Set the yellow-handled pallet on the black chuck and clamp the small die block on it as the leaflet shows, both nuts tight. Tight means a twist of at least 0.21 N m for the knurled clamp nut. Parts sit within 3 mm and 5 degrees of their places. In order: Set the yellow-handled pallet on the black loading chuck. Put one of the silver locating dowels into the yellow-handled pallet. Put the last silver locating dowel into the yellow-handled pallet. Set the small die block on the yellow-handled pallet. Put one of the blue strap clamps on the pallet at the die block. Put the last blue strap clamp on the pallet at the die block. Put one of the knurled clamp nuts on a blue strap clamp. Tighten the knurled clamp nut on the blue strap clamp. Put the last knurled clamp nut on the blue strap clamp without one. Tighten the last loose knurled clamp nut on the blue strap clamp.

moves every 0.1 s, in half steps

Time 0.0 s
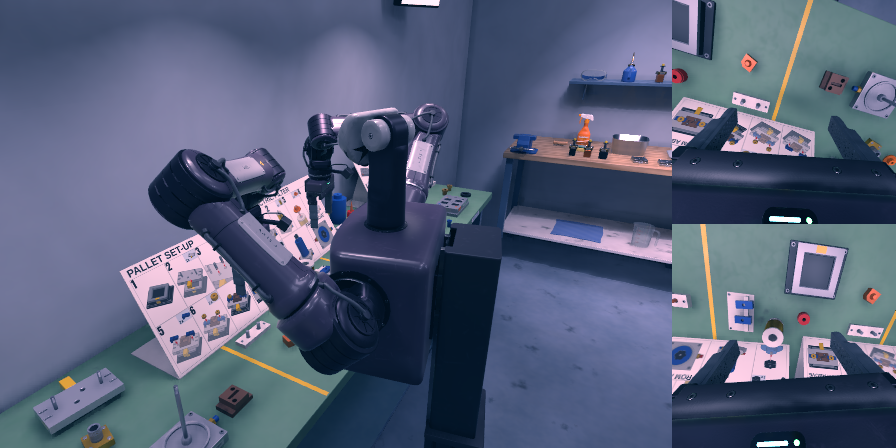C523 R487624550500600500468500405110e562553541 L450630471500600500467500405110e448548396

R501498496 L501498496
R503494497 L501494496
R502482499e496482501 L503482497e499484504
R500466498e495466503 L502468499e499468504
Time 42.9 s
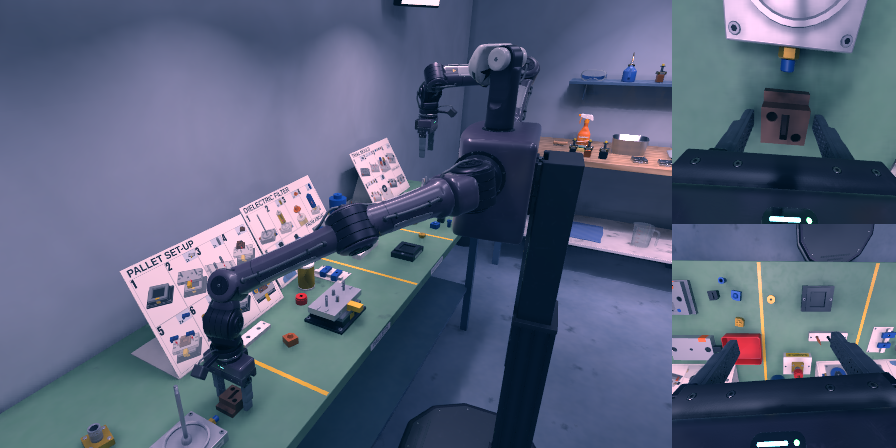C523 R582599647500600500457500410110e656528631 L439689438500600500414500551070e508589452

hold
L504496501500500500500
hold
hold
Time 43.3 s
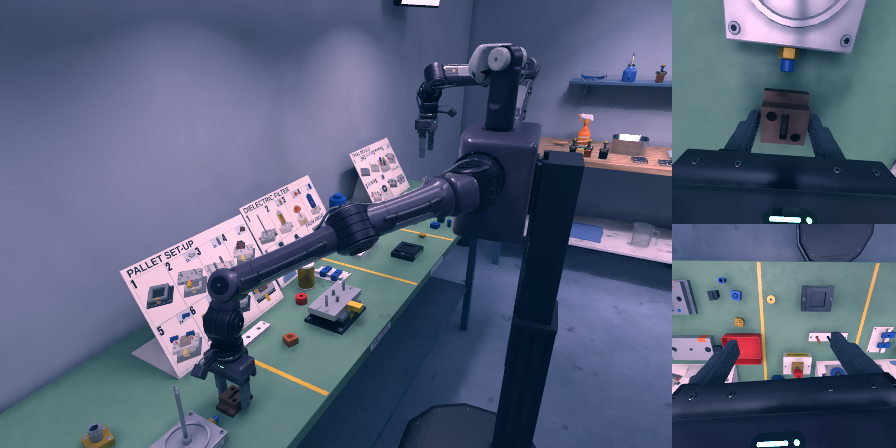C523 R582599647500600500457500410110e656528631 L439689438500600500414500551051e508589452

hold
L504498501
hold
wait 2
L504484501
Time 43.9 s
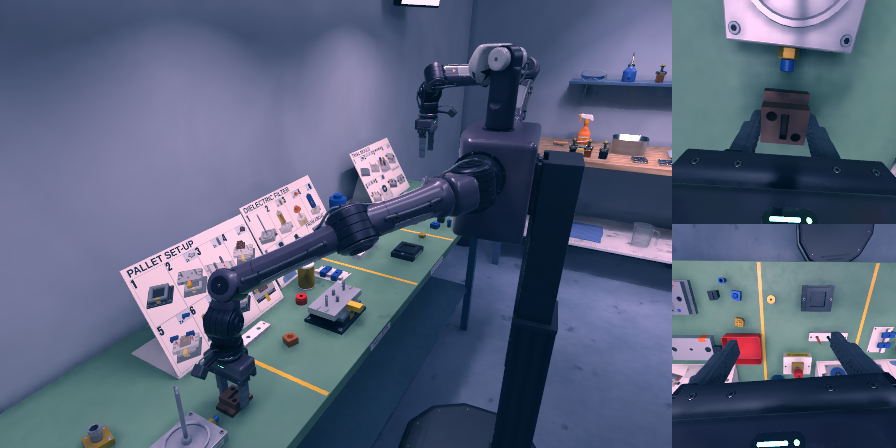C523 R582599647500600500457500410110e656528631 L439689438500600500414500551050e508589452

L504464501
L502430500
L506398501
L509382504
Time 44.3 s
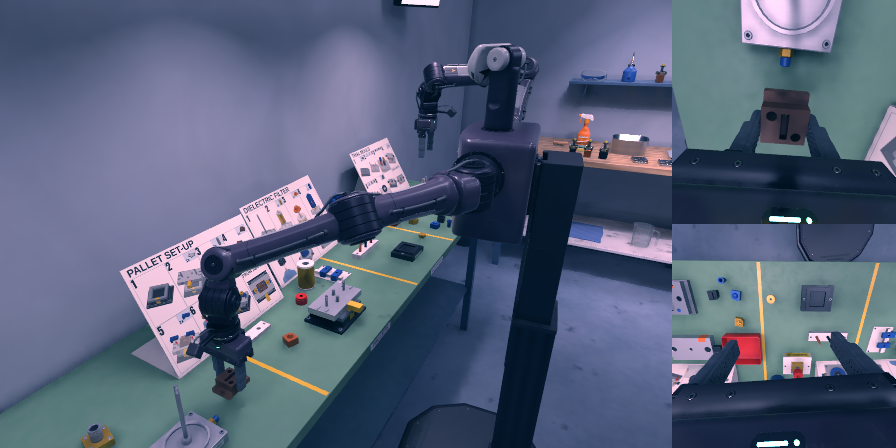C523 R582599647500600500457500410110e656528631 L439673438500600500414500551050e510580446

L512386511
L520406526e516454477
L532430545e522464471
L547458566e525478467
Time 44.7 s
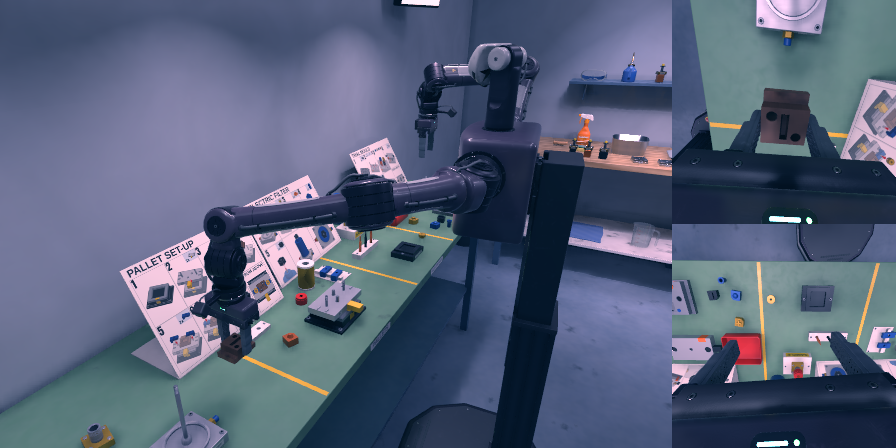C523 R582599647500600500457500410110e656528631 L444655445500600500414500551050e515569438

L561478586e527492466
L568488596e521498474
L571492601
L572494605
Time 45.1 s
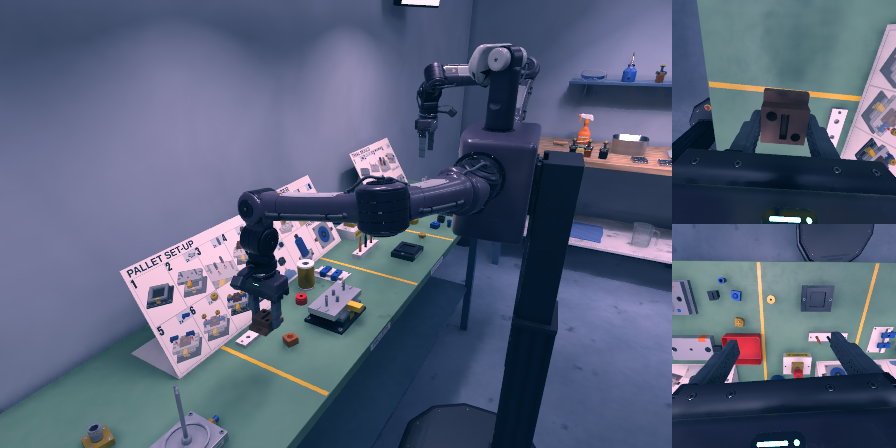C523 R582599647500600500457500410110e656528631 L458654466500600500414500551050e521569431

L572496605
L571496603
L571496603e481484524
L571496603e474474537
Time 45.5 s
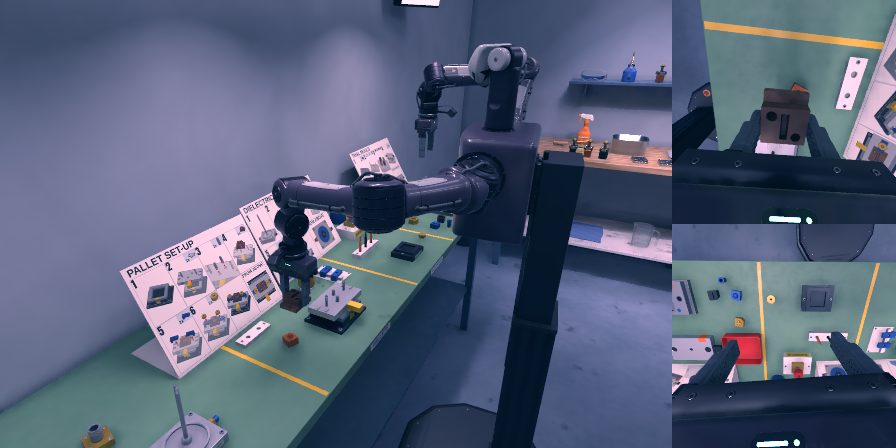C523 R582599647500600500457500410110e656528631 L474654489500600500414500551050e519568433

L571494603500500500500e471476542
L573494603e466482551
L571496603e463480563
L565506593e464480567
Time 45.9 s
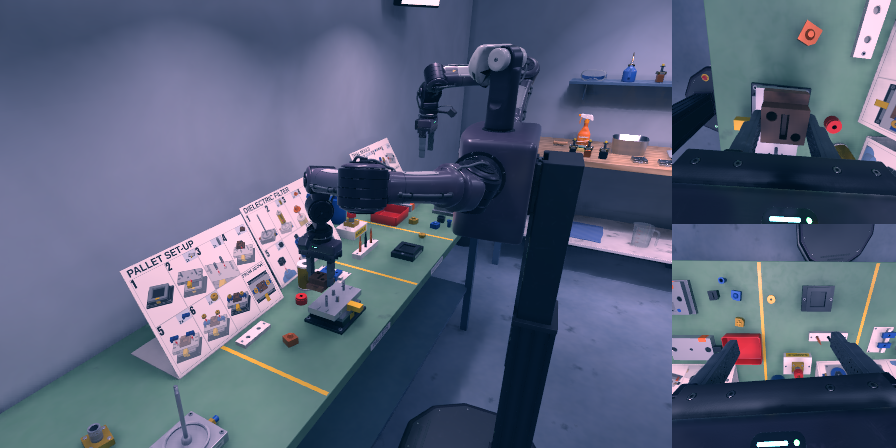C523 R582599648500600500457500410110e656528631 L489654511499600499414500550050e512563443

L556518580e468484570
L541538558
L528552536
L514548516
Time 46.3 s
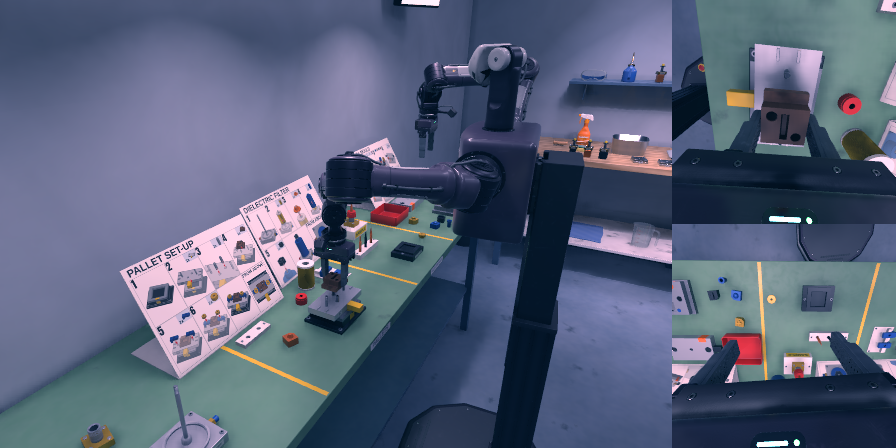C523 R583599648500600500457500410110e656528631 L497664523500600499414501551050e506564456

L505534503
L500516498
Le499512498
hold
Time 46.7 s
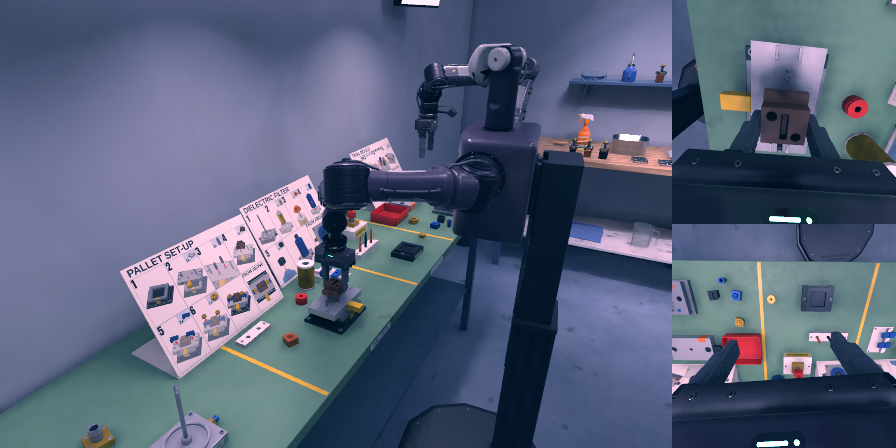C523 R582599648500600500457500410110e656528631 L497668523500600499414500550050e505567457

hold
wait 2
L501496496
hold
hold
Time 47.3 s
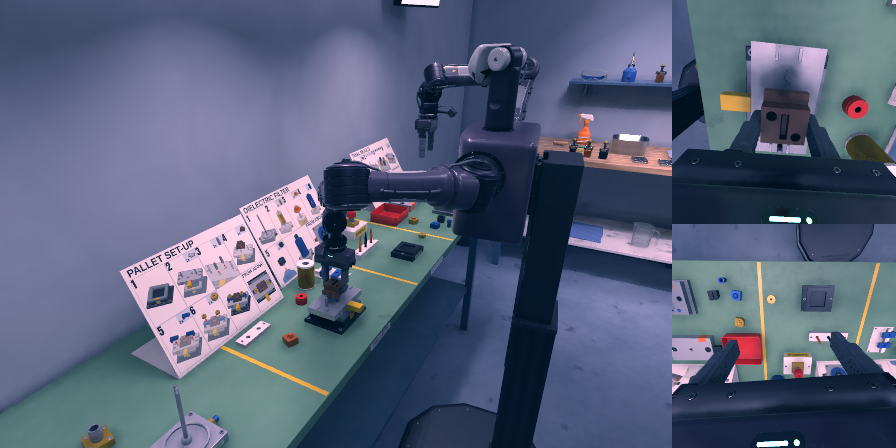C523 R582599648500600500457500410110e656528631 L497668523500600499414500551050e505568457

hold
L500498498
L501500496
L503504497
L503506497
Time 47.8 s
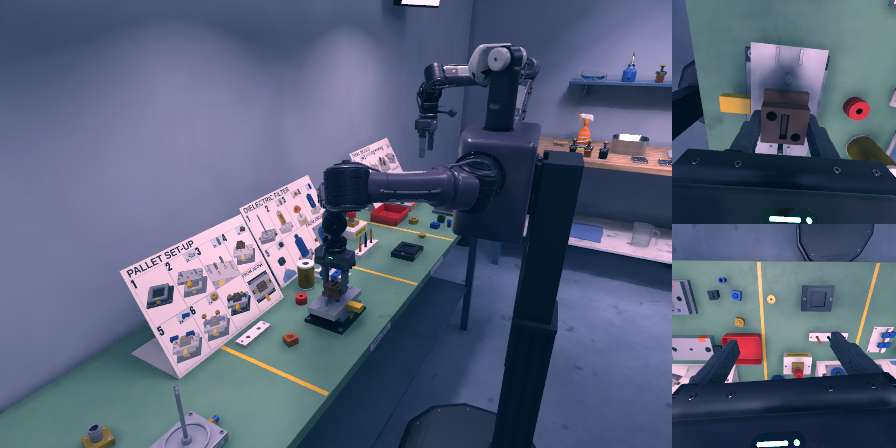C523 R582599648500600500457500410110e656528631 L497669523500600499414500551050e505568457

L503506497
L502504499
L500504498
L500506498
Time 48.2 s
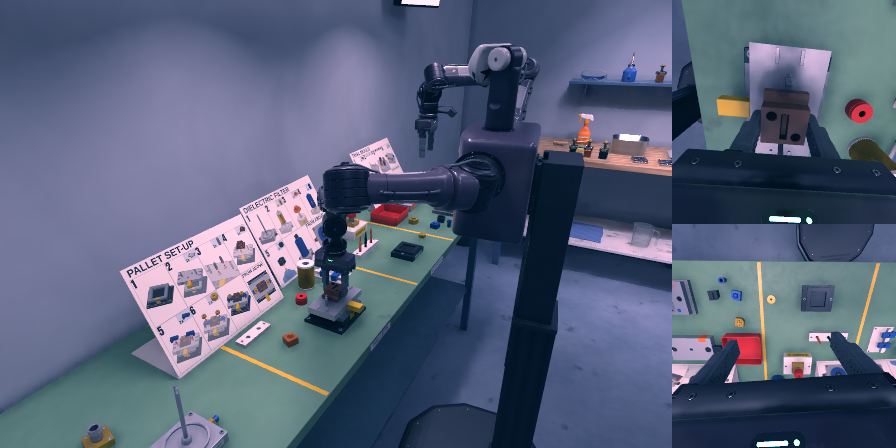C523 R582599648500600500457500410110e656528631 L497671522500600499414500551050e505569457

L502506499
L502506499
L502504499
L502504499
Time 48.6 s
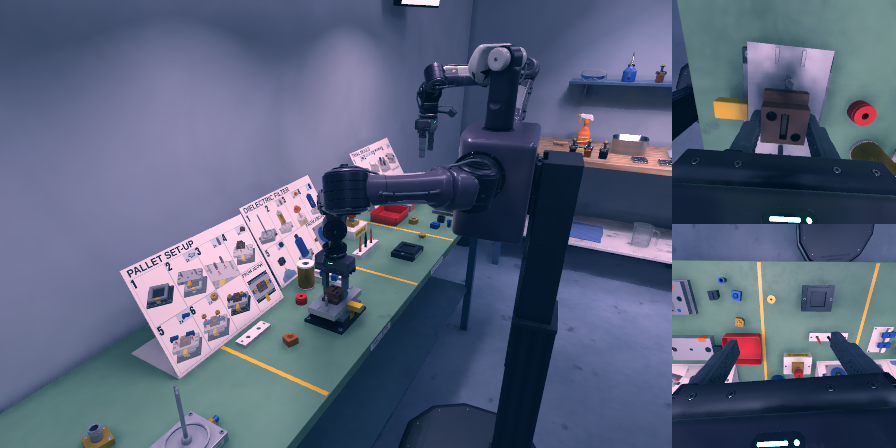C523 R582599648500600500457500410110e656528631 L497673523500600499414500551050e505570458

hold
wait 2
L502500499500500500514
hold
hold
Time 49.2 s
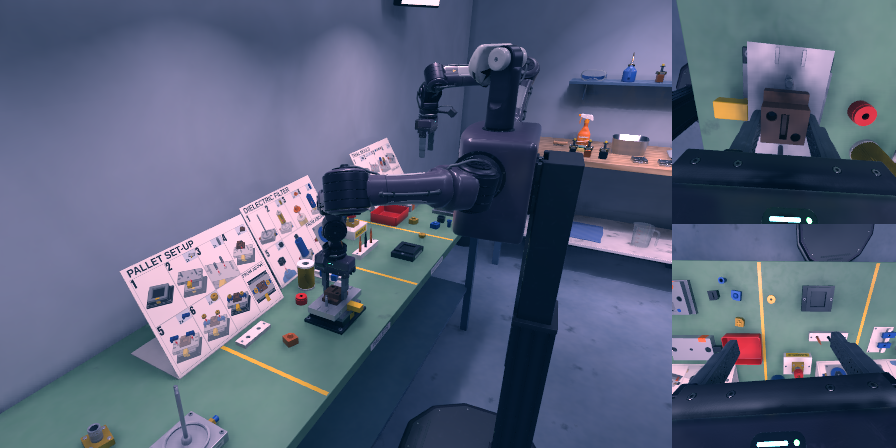C523 R583599648500600500457500410110e656528631 L497674523500600499414500551054e505570458

hold
hold
L500498498
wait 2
L500486498
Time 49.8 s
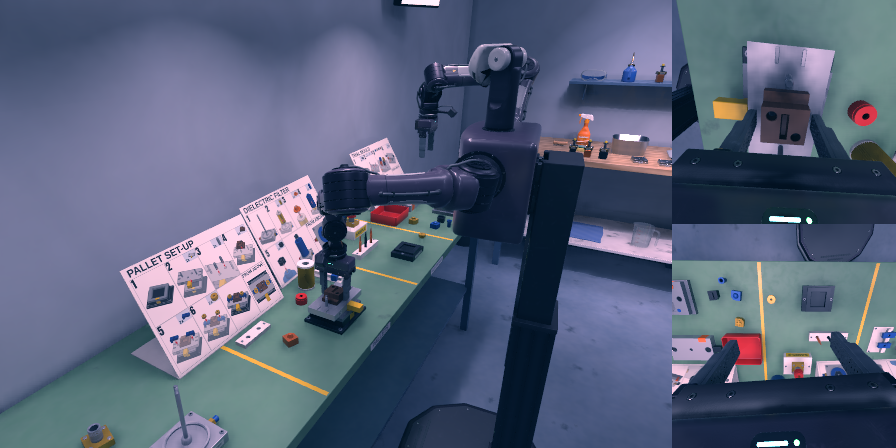C523 R583599648500600500457500410110e656528631 L497673523500600499414501551064e505570458

L500472498
L502464500
L502462509
L497466534e492480533
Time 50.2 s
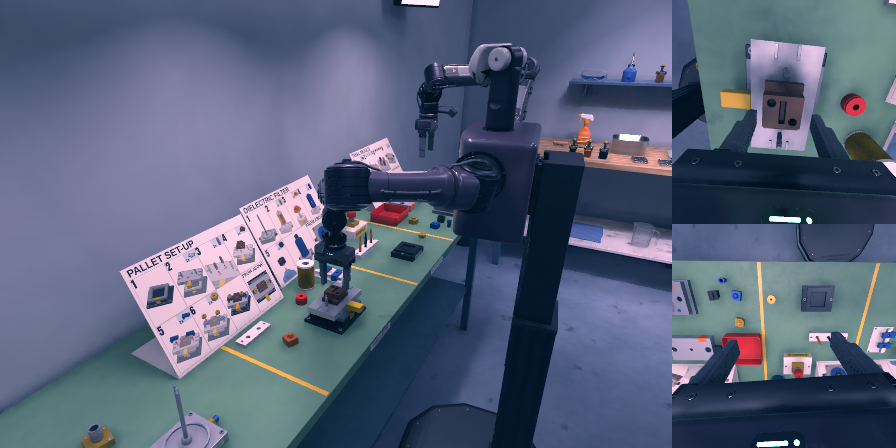C523 R583599648500600500457500410110e656528631 L497666525500600500414500550064e505568457

L495472561500500500472e485480564
L492482589
L492488605
L492492612
